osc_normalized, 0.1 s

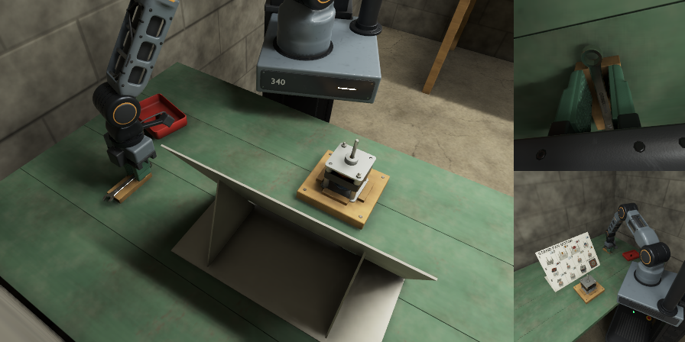R 441 -339 826, 1 -1 -100, 43 90 0, 20. Base. Camera 967 16 1465, -66 -10 -74, -16 99 1

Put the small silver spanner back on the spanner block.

[0.000, 0.000, 0.034, 0.000, 0.000, 0.000, -0.27, 0.000, 0.000, 0.000]
